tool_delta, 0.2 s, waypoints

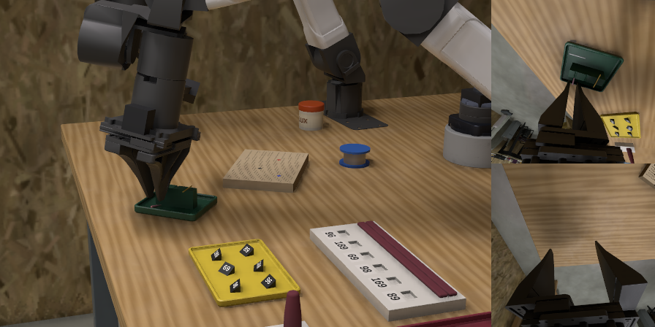R -137 258 1276, 2 100 -2, 39 -2 -92, 75. L -109 343 938, -20 98 -8, 92 16 -36, 13. Camera 373, 0 31 95, 100 0 0

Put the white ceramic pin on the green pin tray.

R500500500 L501501508501500500499
